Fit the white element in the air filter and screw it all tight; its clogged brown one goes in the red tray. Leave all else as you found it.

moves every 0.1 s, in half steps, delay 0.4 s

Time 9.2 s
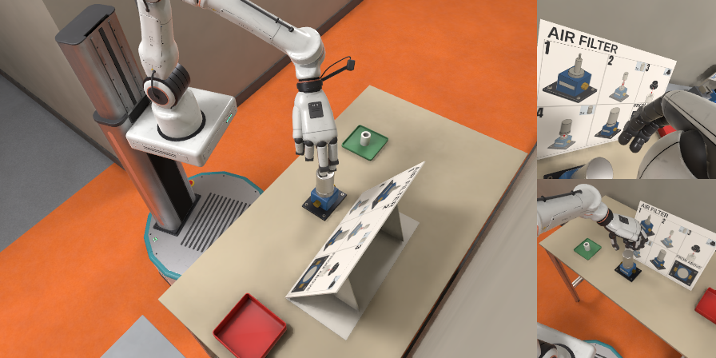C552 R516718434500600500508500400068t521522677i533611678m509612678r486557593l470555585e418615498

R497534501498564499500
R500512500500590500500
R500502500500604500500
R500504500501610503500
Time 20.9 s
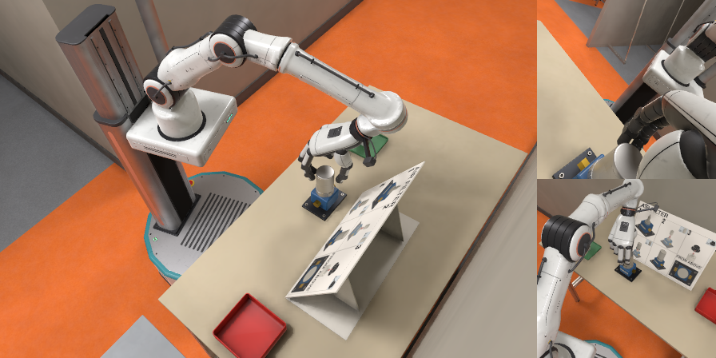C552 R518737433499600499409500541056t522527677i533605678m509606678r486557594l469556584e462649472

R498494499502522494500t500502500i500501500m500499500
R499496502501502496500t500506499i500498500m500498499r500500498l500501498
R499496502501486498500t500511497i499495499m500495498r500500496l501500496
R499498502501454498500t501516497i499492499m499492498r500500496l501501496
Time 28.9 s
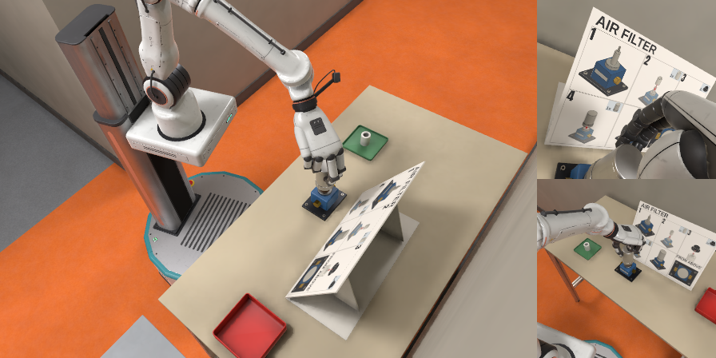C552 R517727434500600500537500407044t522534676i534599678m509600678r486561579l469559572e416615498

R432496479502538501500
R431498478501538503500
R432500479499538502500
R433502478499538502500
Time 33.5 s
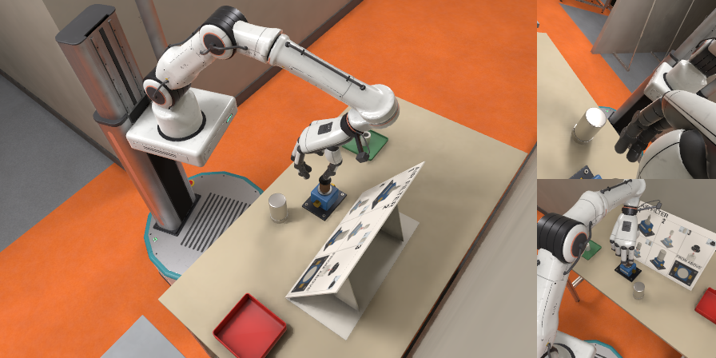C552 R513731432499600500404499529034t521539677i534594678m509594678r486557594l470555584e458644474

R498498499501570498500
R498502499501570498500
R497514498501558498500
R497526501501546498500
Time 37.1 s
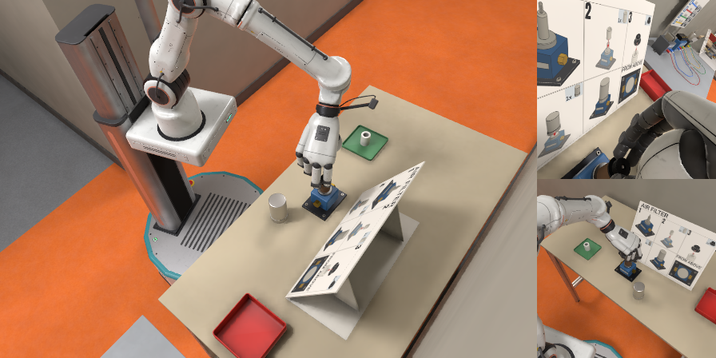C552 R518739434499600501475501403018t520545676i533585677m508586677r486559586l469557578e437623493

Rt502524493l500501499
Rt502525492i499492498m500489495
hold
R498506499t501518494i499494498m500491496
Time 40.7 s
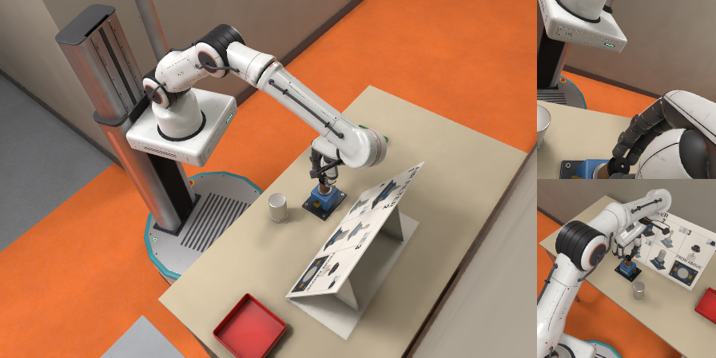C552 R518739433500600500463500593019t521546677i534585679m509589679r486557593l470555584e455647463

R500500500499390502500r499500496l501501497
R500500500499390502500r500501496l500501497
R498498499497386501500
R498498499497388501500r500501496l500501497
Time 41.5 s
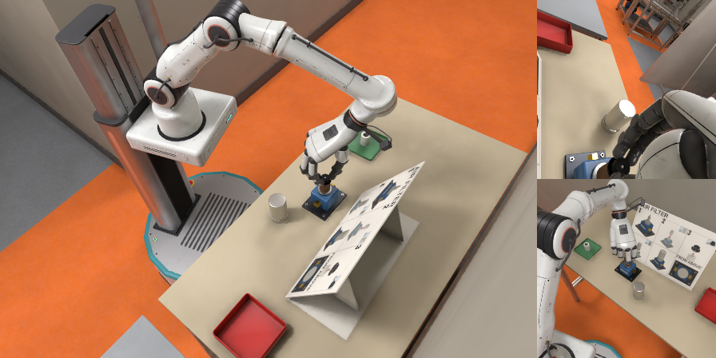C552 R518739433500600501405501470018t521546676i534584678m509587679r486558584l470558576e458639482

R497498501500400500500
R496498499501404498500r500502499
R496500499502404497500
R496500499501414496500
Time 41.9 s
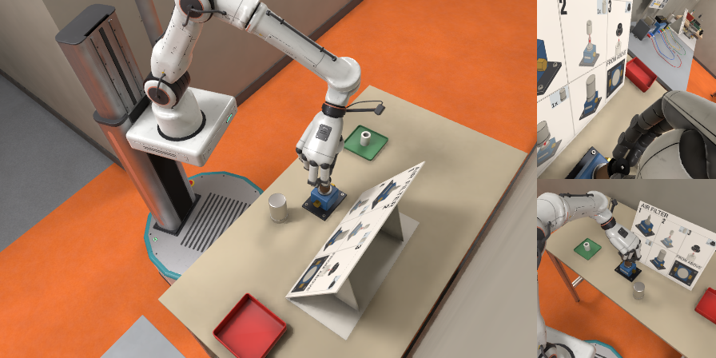C552 R518739434499600501467500405018t521546677i533584678m509587678r486559580l469559572e436622493

R496498499499448497500
R496498499499484497500
hold
hold
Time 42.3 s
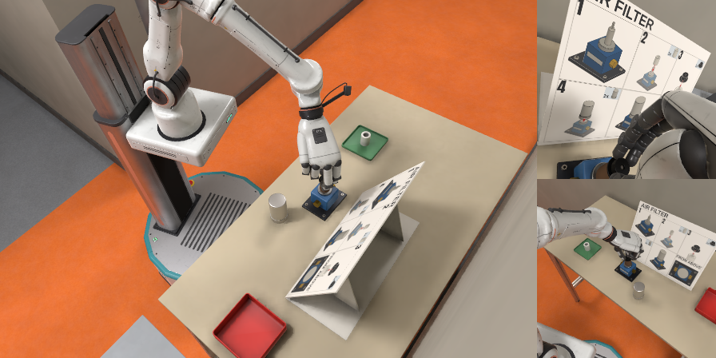C552 R518738434499600501531501405018t522546677i533584678m509587678r486560580l469560572e424617495

R498496499t500507498i500497499m500496498
R498494499502504501500t500502500i500499500m500499500
R498494499500506500500t500499500i500501500m500501500
R498494499500512500500t500499500i500502500m500501500
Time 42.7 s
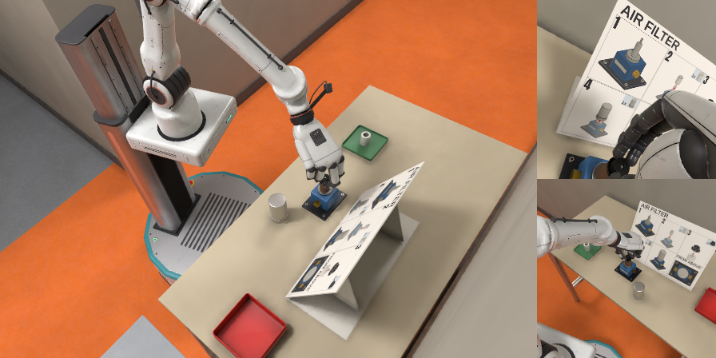C552 R518738434500600499552500415018t522546677i534585678m509587679r486561579l469560572e419616496

R498496499500542500500t500498500i500502500m500502500
R500498500500576500500t500498500i500503500m500503500
R502500501497594501500t500496500i500504500m500504500
R502500501498600503500
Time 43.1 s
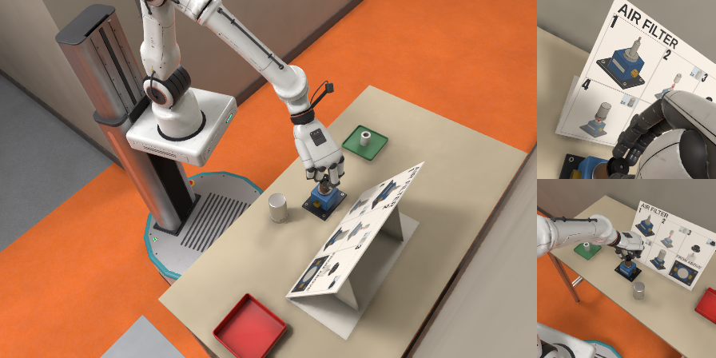C552 R518738434500600500550500414020t522545677i534585678m509588679r486561579l469560572e419616496

R500502500499602504500t500499500i500503500r500499502l500499502
R500502500501604503500m500500499r500499505l501497504
R501502503501606503500r500498505l501497508
R499502502501608503500r500498509l501499504
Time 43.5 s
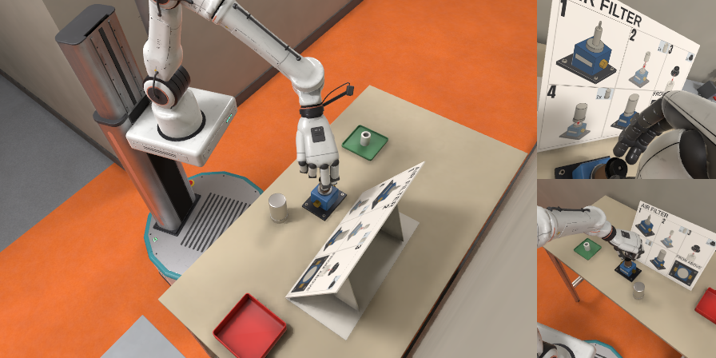C552 R518737433501600500504500400026t522542677i534589678m509591679r486561579l469560572e428619495

R500504500501608503500l500500502
R498504499502610501500r500501505l500500502
R498502499502610501500r500500503l500500504
R498502499503610499500r500500503l501500502
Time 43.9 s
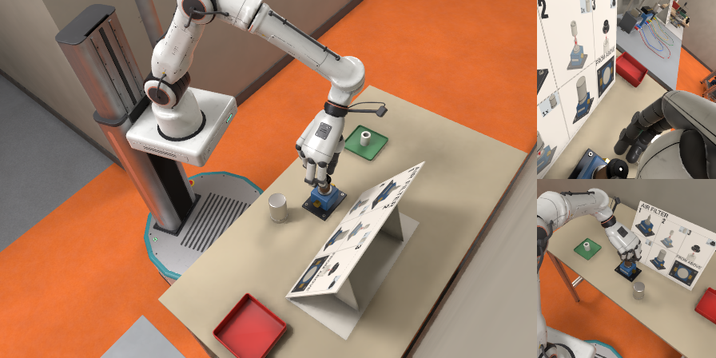C552 R518737433501600499426500433029t522541677i534592678m509592678r486559585l469556578e452632488

R498502499503610499500r500499502l501500502
R496502499503608499500l501500502
R496500499501604498500l500499502
R496498499501600498500
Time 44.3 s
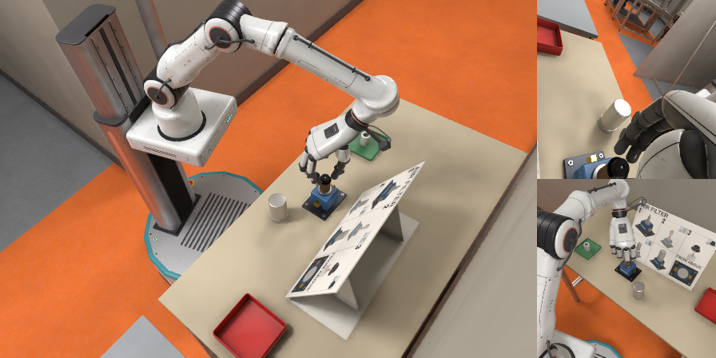C552 R518738433500600499400500509029t522541677i534592678m509592678r486558592l469557582e462647475

R497498501502590497500t499504500i500497500m500497500
R497500501502560497500t499506500i500491500m500491500l501500501
Rt500506500i500494500m500495500
R497500501501502496500t500506500i500494500m500499500
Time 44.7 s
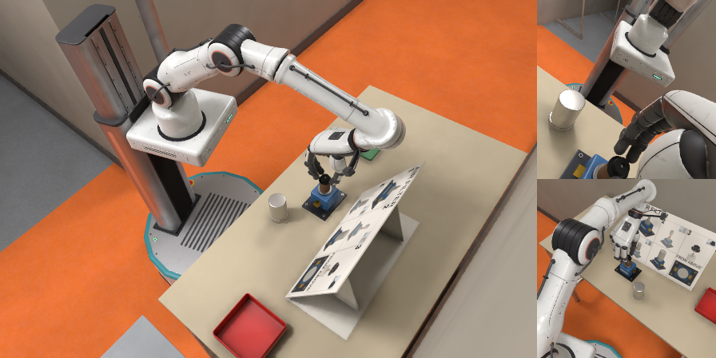C552 R518738433499600499430500571029t522541677i534592678m509592678r486557594l470556584e461650467

R498500499501486496500t501504498i499499499m500497498
R500500500501454498500t501507498i499497499m500494498r500500498l500500498
R500500500501422498500r500500496l500500496
R499500502500404500500i499496499r500500496
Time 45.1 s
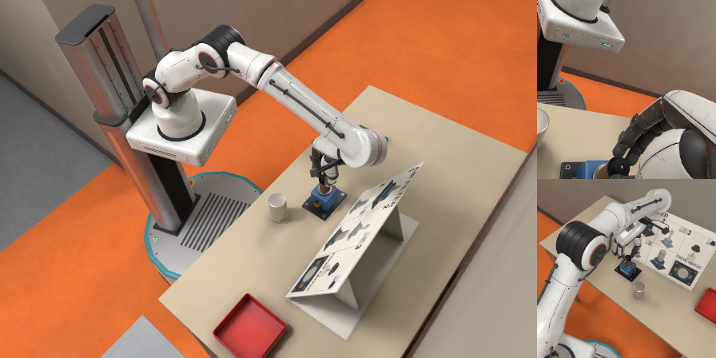C552 R518738433498600500468500595020t521545677i534585678m509588679r486557594l470556585e455647463

R499500502499398502500t499506498r500500496l501501496
R500500500499394502500r500500496l501501497
R500500500497392501500r500501496l500501497
R500500500496390502500
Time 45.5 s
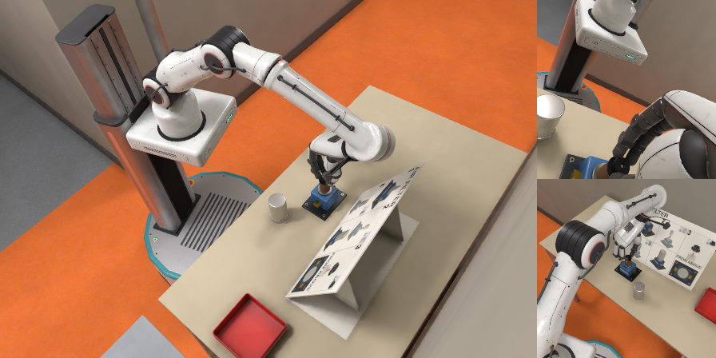C552 R518738433501600501433500574019t522547677i534586678m509588679r486557591l470556582e460650467

R500498500496388502500t500507499r499501497l500501497
R498498499497388501500
R497498501498388499500
R497498501498392499500t501507498i500498499r500501500l501500501
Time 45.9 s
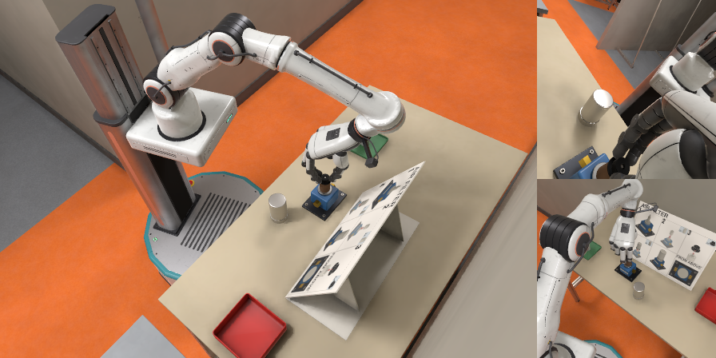C552 R518738433501600502401501513019t521546676i533585678m509588679r486557586l470557578e461646476

R497498501500394500500
R497498501498396499500
R497498501498398499500
R497498501499400497500
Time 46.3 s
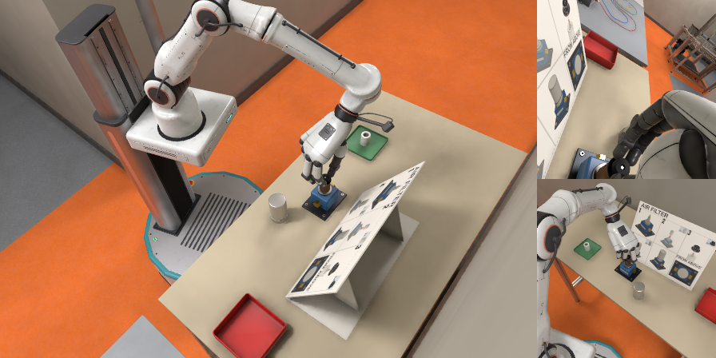C552 R518738433500600501424501435018t520545677i533584678m509587679r486558584l469558575e451632488

R496500499501404498500
R496498499501412496500
R496498499501446496500
R496498499499480497500
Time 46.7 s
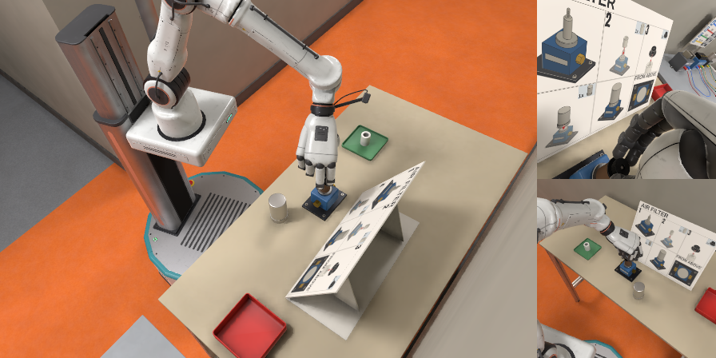C552 R518738434499600500503500400019t521545677i534584678m509587679r486559584l469558576e428619495

Rt499508498m499495498r500501499l500500499
hold
R498498499501502498500t499506498m500496498
R498496499t500502500i500499500m500499500
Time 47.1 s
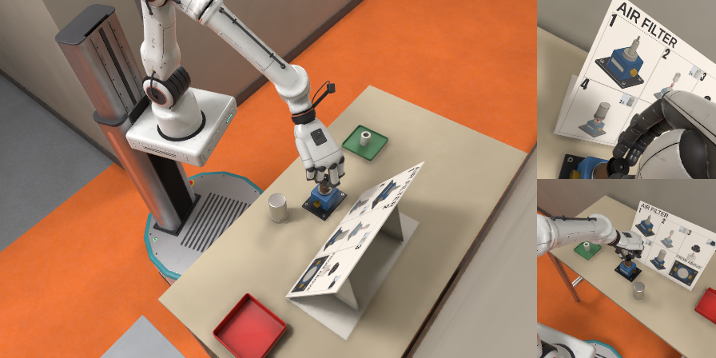C552 R518738434499600500551500414019t522546677i534585678m509587679r486559584l469558577e420616495

R498494499500504500500t500499500i500501500m500501500r500499501l500500501
R497494501500506500500t500499500i500502500m500502500
R498496499500510500500t500498500i500502500m500502500
R498498499500542500500t500498500i500503500m500503500
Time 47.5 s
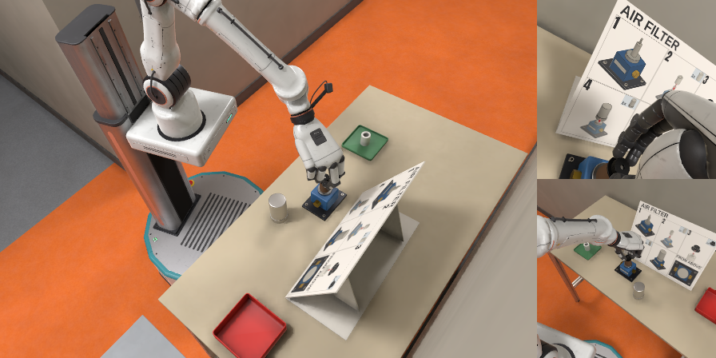C552 R518738434500600500552500415018t522546677i534585678m509587679r486559583l469558576e419616496

R500498500500576500500t500496500i500504500m500504500
R502498501499596502500i500503500
R502500501499600502500t500499500i500502500r500500503l501499503
R501502503499600502500i500501500m500500499r500501505l501498504
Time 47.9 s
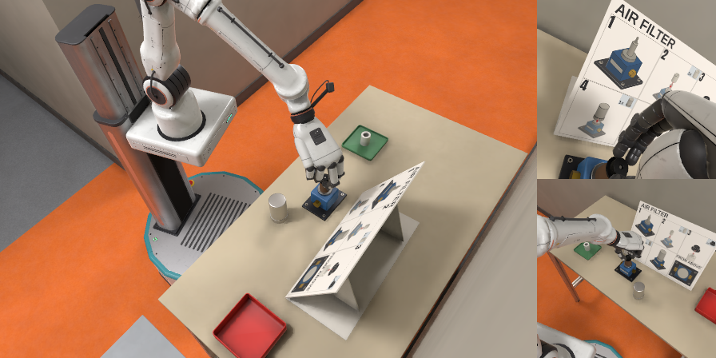C552 R518737433500600500548500412022t522544677i534587678m509589679r486558584l469558577e419616496

R499502502499602504500i500501500r500501505l501498505
R499502502501604503500r500500503l501498504
R500504500501606503500r499500503l500500503
R500502500501610503500r499499502l500500502
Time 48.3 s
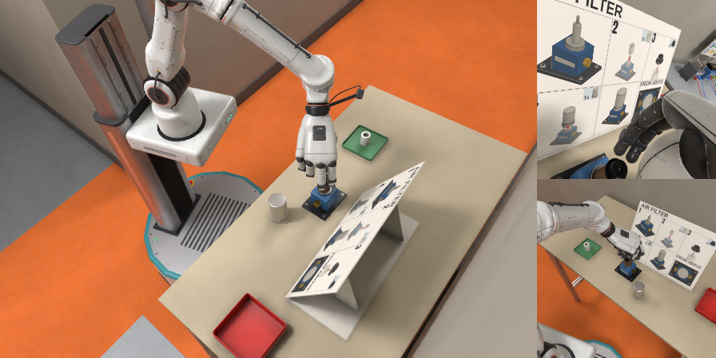C552 R518737433502600500476500403029t521540677i534590678m509593679r486558586l469557578e437623493

R500504500502612501500r500499502
R497504501503608499500
R496502499503610499500r500499502
R498500499503610499500m500499500
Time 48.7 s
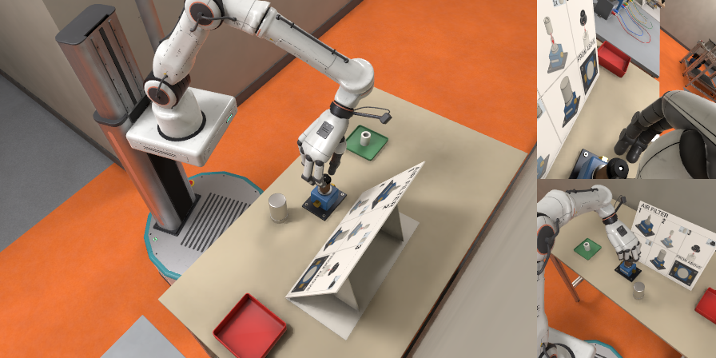C552 R518737433501600499414500450029t521541677i534591678m509592678r486559591l469556583e456636485

R498502499503608499500
R497500498503602499500
R496498499501600498500
R496498499502590497500t500504500i500498500m500497500
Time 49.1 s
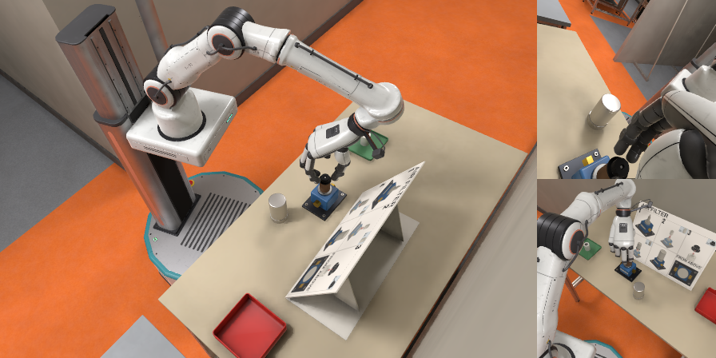C552 R518738433500600499402500519029t521541677i534591678m509592678r486557593l469555584e462646475

R497498501502558497500t500506500i500492500m500492500
R498498499501522496500t500506500i500490500m500495500
R499500502501502496500t500506499i500495500m500500499
R498500499501486496500t500503499i499500500m500497499
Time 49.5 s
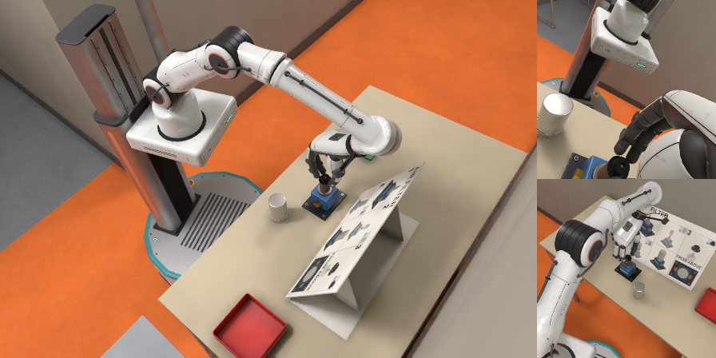C552 R518738433498600499452500588029t521541677i534591678m509591678r486557594l469555584e457648464

R500500500501454498500t500506498i499499499m500495498r500500498l501500499
R499500502501422498500t500509498i499496498m500492498r500500496l501501496
R499502502500402500500t500510497i499495498r500500496
R500500500499396502500r500500496l501501496
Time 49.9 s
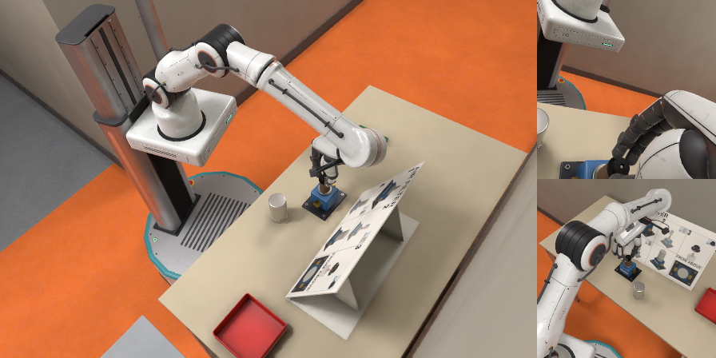C552 R518738433499600500467500595020t522545677i534584678m509589679r486557594l469555584e455647463

R502500501499394502500r500500496l501501497
R499500502497390501500r500501496l501501497
R499500502497390501500r500501496l500501497
R499500502496388502500
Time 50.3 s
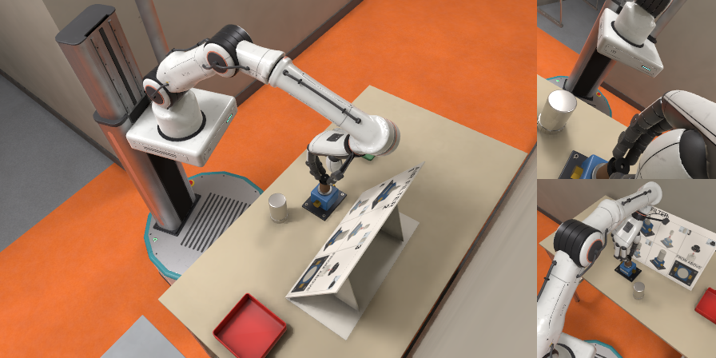C552 R518738433501600501419501559018t522547677i534585678m509589679r486557590l470556581e461649469

R498500499497390501500r500501496l500501497
R497498501498386499500
R497498501498390499500i500498499r500501497l500501497
R497498501498394499500i500498500r500502497
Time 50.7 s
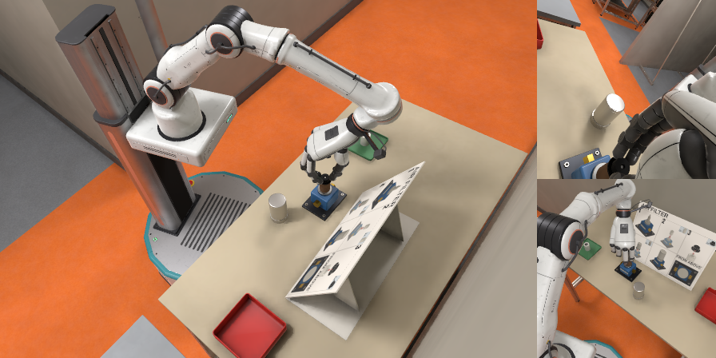C552 R518738433501600501402501483018t522546676i533584677m509588679r486558585l470558576e458639482

R496498499498396499500
R496498499498396499500
R496498499499400497500
R496500499501404498500
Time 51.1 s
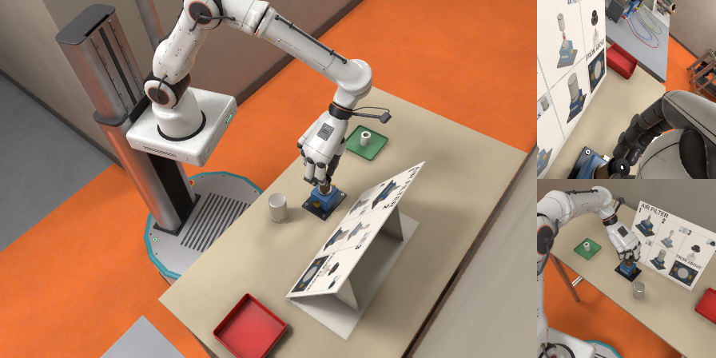C552 R518738433500600501447501415018t521546677i534584677m509588679r486559581l469559573e442625492

R496500499501410498500
R496500499501446496500
R496500499501482496500
R496500499499498497500
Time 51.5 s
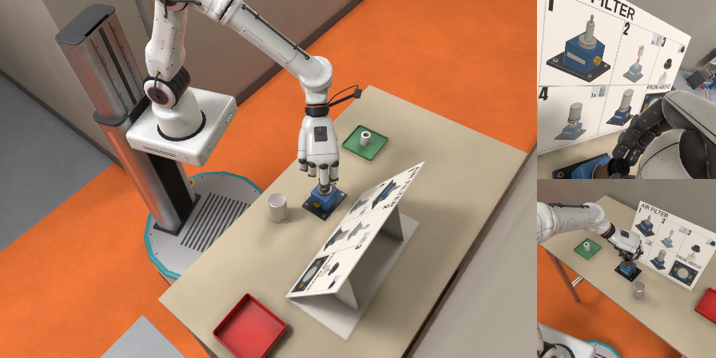C552 R518738434499600500511501401018t522545677i534583678m509587679r486560580l469559572e428619495

hold
hold
R498496499502502501500t500509498i500498499m499495498r499501499
R498494499502504501500t500503500i500499500m500498500r500501500
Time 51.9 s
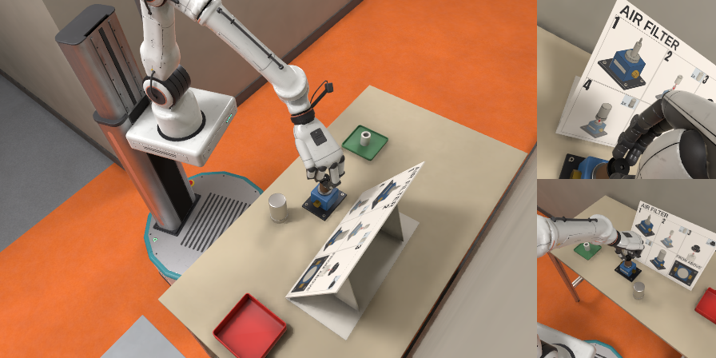C552 R518738434500600500552500415018t522546677i534584678m509588679r486560580l469559572e419616496

R497494498500504500500t500499500i500501500m500501500r500499500
R497496498500510500500t500498500r500499500
R498496499500542500500i500502500m500502500
R500498500500578500500t500498500i500502500m500503500
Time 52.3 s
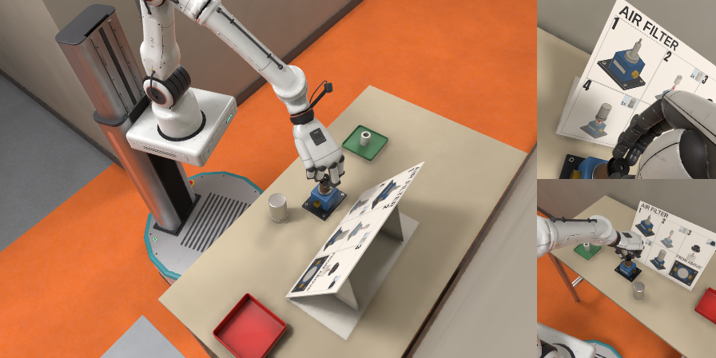C552 R518738434500600500551500414019t522546677i534584678m509588679r486561579l469559572e419616496

R502498501497596501500t500497500i500504500m500504500
R502500501498598503500i500503500
R502500501498602503500i500503500r500499502l500499502
R502502501501604503500t500501500m500500499
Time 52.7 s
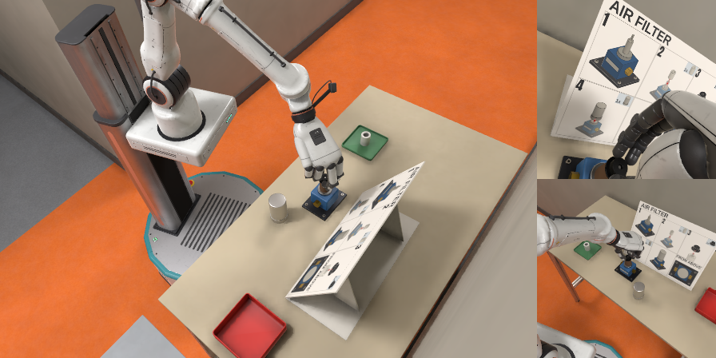C552 R518737433500600501539501408023t522543677i534586678m509589679r486560580l469559572e421616496

R501502503501604503500r500498508l501497507
R499502502501606503500m500499499l501499504
R500502500501610503500t499500500l502497505
R498502499502610501500r500500503l501498504
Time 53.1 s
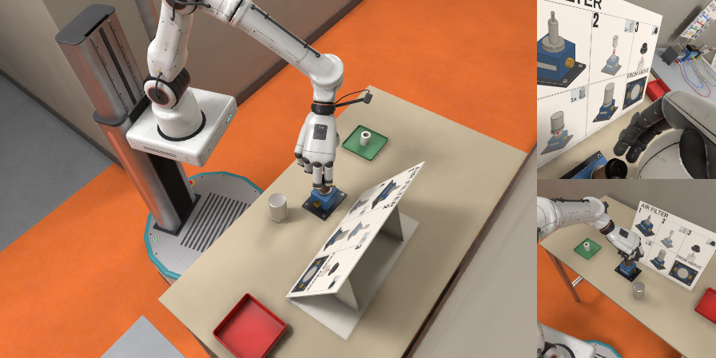C552 R518737433501600500466500406029t522541677i534590678m509593679r486559580l469559573e438623493

R500504500503612499500r500500503l501498504
R500504500503610499500r500500503
R498502499503610499500r500500503l500501502
R496500499503606499500r500500503
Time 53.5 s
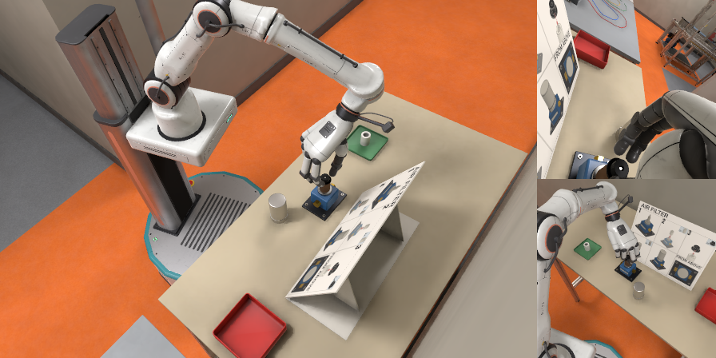C552 R518737433500600499409500458028t522542677i534591678m509592678r486557588l470556579e455636485

R496498499501602498500l500501502
R498498499501598498500
R498498499502590497500t500504500i499497500m500497500
R497500501502558497500t500506500i499495500m500491500
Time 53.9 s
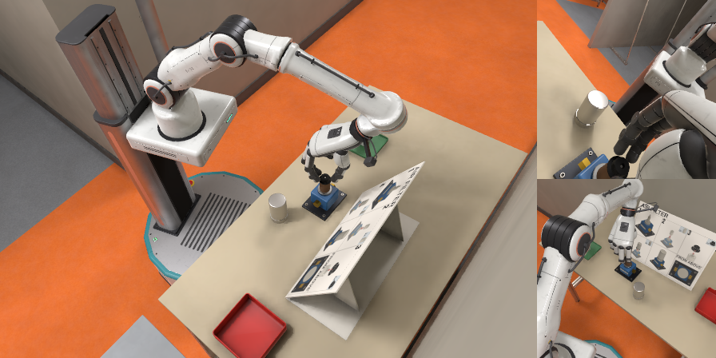C552 R518738433499600499413500549028t521542677i534591678m509592678r486557592l470555583e462650469

R497498501502522494500t500506500i500495500m500495500
R499500502501502496500t500502500i500494500m499500500
R500500500499488497500t500502499i500497500m499497499
R500500500501454498500t500506498i500498499m500495498r500500499l500500499
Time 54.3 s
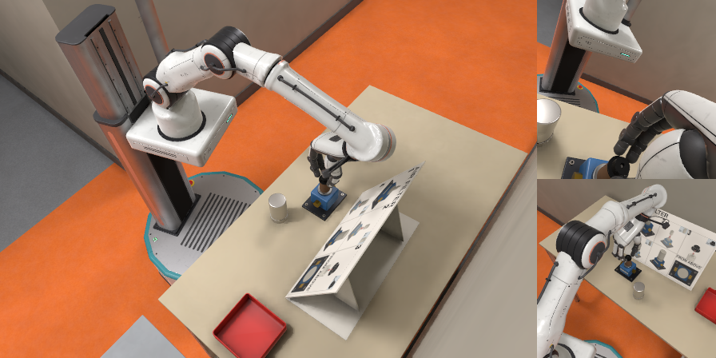C552 R518738433498600499464500593025t521544677i534589678m509590678r486557594l470555585e456648463

R500500500501424498500t500509497i499497498m500493497r500500496l501500496
R500500500500406500500t501511497i499495498m500492497
R499500502499398502500r500500496l501501496
R501500503499394502500r499500496l501501496
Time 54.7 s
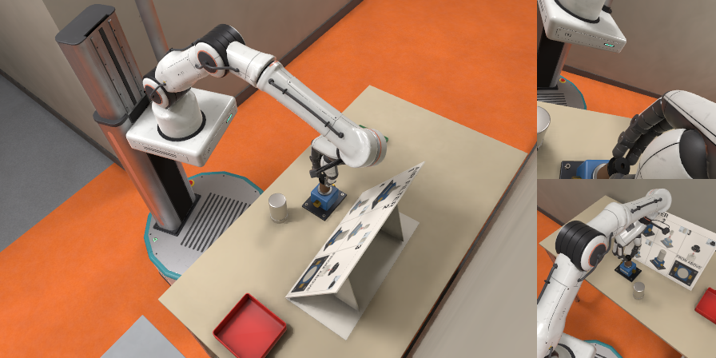C552 R518738433500600500465500594020t522545677i534586679m509589679r486557594l470555585e455647463

R499498502499392502500r499500496
R499498502497388501500t500510497r500501496l500501497
R499498502497386501500r500501496l500501497
R498498499497390501500
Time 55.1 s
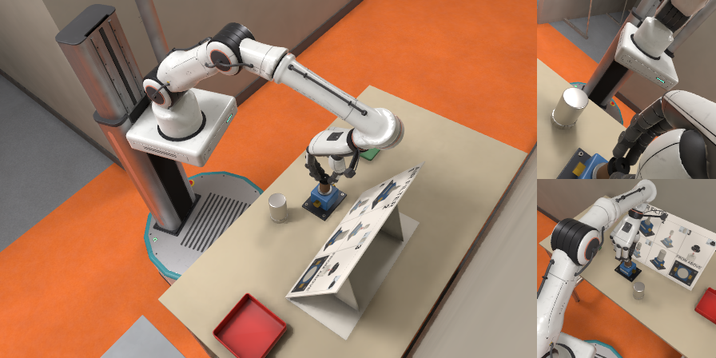C552 R518738433501600501410501544018t522547676i534585678m509588679r486557589l470556580e462648472

R498498499499392502500r500501496l500501497
R497498501499392502500
R497498501498394499500
R497498501499396497500i499498499r499502498l500501499
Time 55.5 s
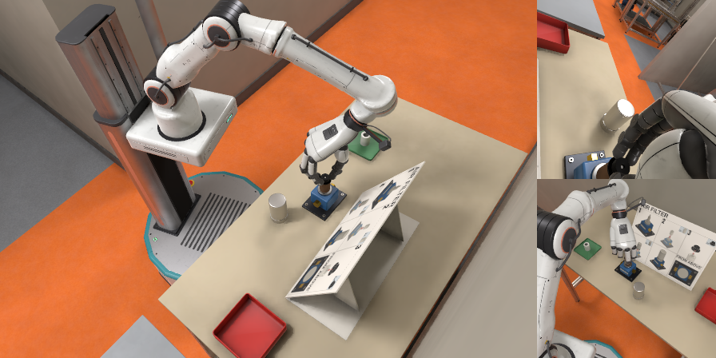C552 R518738433501600501404501473018t522546677i534585678m509588679r486557584l470557576e458639482

R497498501499400497500
R496498499499400497500
R496498499499402497500
R494498501501408498500
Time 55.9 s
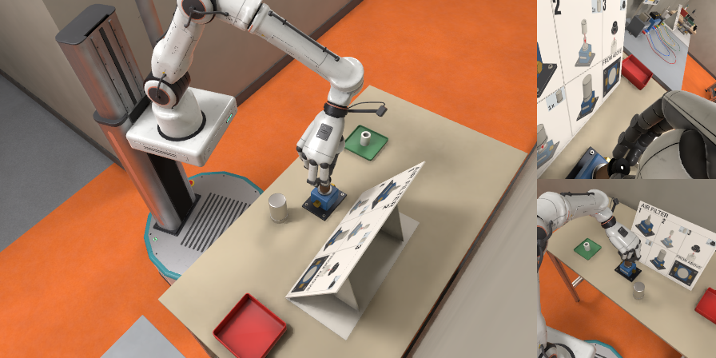C552 R518738433499600501463501407018t521546677i534584678m509587678r486558581l469558573e438623493

R496498499499442497500
R497498498499478497500
hold
Rt498510498m500494498r500502499
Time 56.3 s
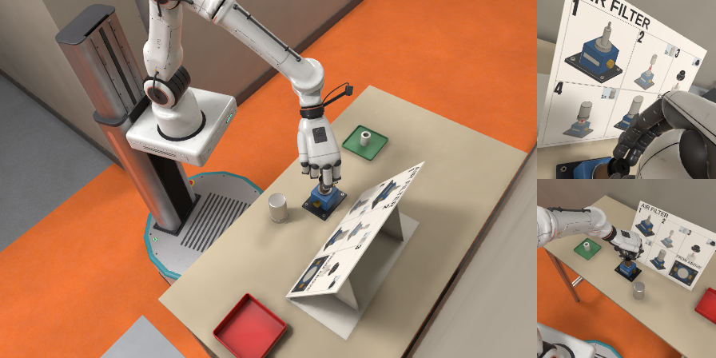C552 R518738434499600500528501404018t522546677i533584677m509587678r486560580l469559573e424617495

Rt499506499i500498500m500496499r500501499
R497496498t500502499i500499500m500498499
R496492499500502500500t500500499i500501500m500501500r500499500
R498492499500504500500t500499500
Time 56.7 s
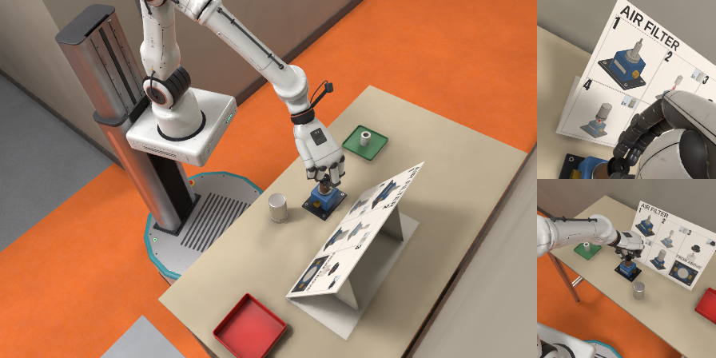C552 R518738434499600500552500415019t522546676i533585677m509587679r486560580l469559573e419616496

R498492499500510500500t500498500i500502499m500502499
R498496499500540500500t500498500i500502500m500503500
R500500500500574500500t500497500i500503500m500504500
R502500501499592502500t500498500r500499502l500499502
